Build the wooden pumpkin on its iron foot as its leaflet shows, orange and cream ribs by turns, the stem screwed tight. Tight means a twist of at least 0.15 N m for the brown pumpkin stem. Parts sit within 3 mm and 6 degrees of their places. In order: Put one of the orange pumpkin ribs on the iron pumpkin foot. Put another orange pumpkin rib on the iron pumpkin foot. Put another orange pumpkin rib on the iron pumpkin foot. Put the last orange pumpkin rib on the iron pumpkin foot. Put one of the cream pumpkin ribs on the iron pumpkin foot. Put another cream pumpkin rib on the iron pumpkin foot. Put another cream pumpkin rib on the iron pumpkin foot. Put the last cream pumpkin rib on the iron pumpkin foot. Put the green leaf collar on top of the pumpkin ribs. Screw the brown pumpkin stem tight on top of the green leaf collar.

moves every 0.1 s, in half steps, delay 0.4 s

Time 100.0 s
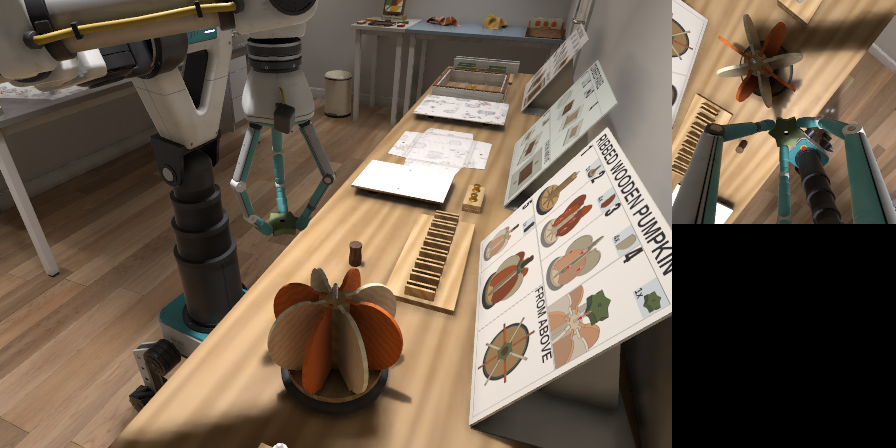C532 R480580376500600500405500530040t500478699i524514699m475515699e400520341

R547502442499424498500
R531508461498448499500
R518512480498470499500
R506514491498486499500
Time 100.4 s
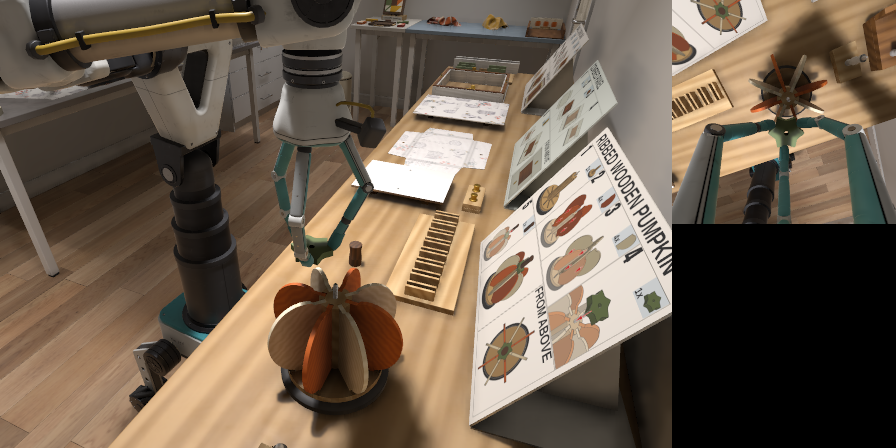C532 R493580360500600501407500464040t500478699i524515699m475515699e406520341

R502512501
R499510502499498498500
R499506504
hold
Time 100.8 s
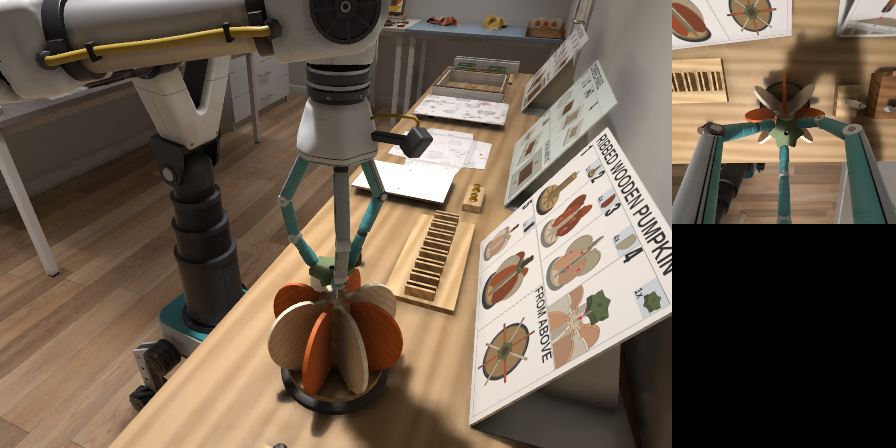C532 R498582353500600501421500438040t500478699i524515699m475515699e411521342

hold
hold
R501500504
R501500504499502502500
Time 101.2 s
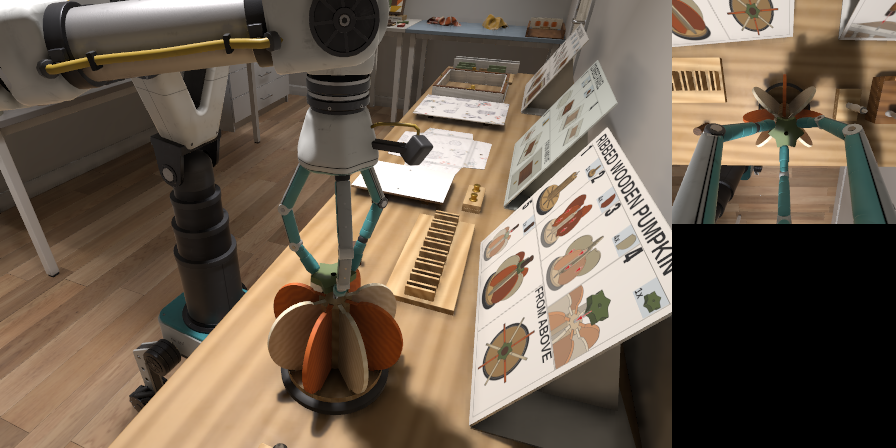C532 R499584352501600500422500437040t500478699i524515699m475515699e411522342

R502502507
R502504507
R502508507
R501512504t500511497i482489494m519491494
R501512504
R499510502
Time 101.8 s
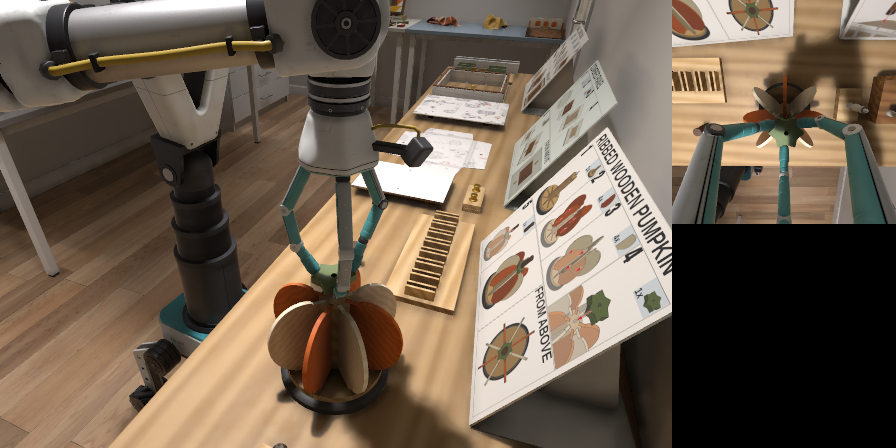C532 R499584353500600500422500438040t500478699i524515699m475515699e411522342

hold
hold
R499498504
hold
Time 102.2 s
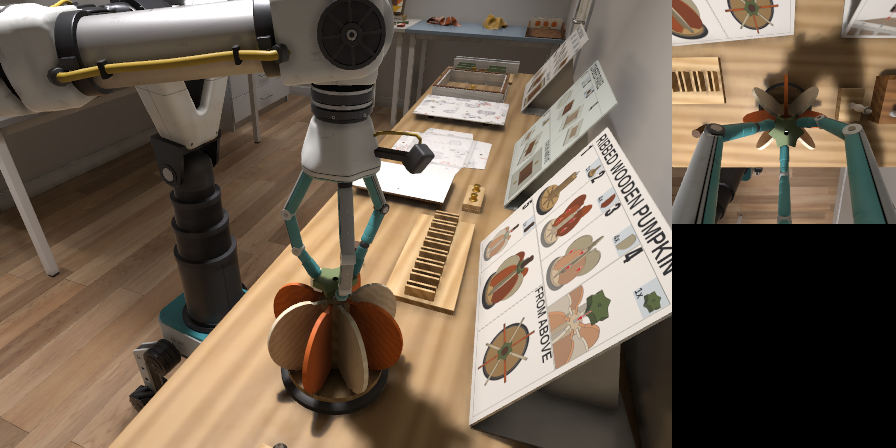C532 R499586353500600500422500438040t500478699i524514699m476515699e412522342

Ri482491495m518490495
hold
R499498502
R499502502
R499508502
